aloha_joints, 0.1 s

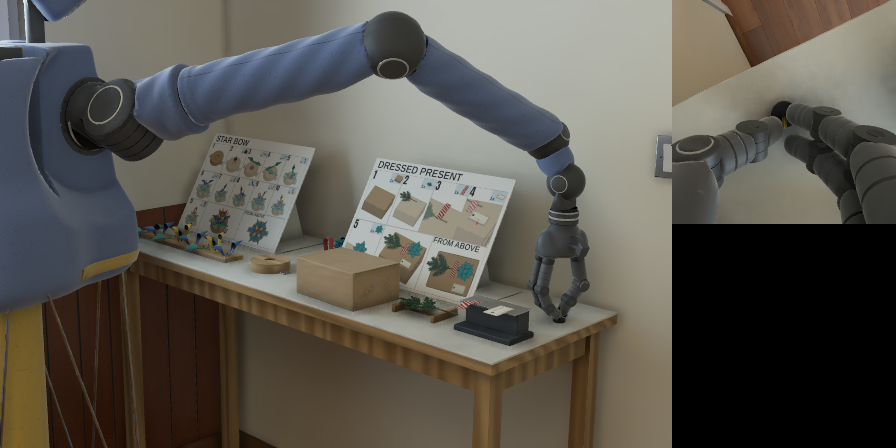R joints -33 113 -6 73 -55 30 -52, 565 -967 30, 0 1 -100, -77 64 0, 1, tips 0 -12 177, 15 11 178, -15 11 178. Torso joints 609. Base. Camera -1324 -1677 645, 81 54 -22, 56 -83 1
[-0.571, 1.969, -0.100, 1.274, -0.961, 0.517, -0.904, 0.00, 0.000, -0.012, 0.177, 0.015, 0.011, 0.178, -0.015, 0.011, 0.178, 0.609, 0.000, 0.000, 0.000]

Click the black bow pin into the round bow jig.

[-0.569, 1.969, -0.100, 1.275, -0.962, 0.517, -0.904, 0.00, 0.000, -0.010, 0.176, 0.015, 0.009, 0.177, -0.015, 0.009, 0.177, 0.609, 0.000, 0.000, 0.000]
